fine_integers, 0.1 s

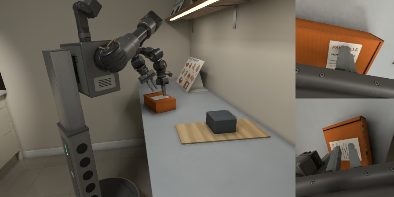R 425 -114 155, 29 -38 -88, -88 26 -40, 18. L 516 -115 91, -4 -20 -98, -29 -94 21, 0. Base. Camera -358 -1041 490, 58 75 -31, 77 -63 -8
42525,-11445,15494,-17322,24859,-7710,1815,51623,-11466,9109,29001,-4309,-175,0,0,0,0

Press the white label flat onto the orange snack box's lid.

41201,-16097,15543,-18187,25663,-7068,1815,51134,-11247,9630,29018,-4317,-215,0,-7,0,2
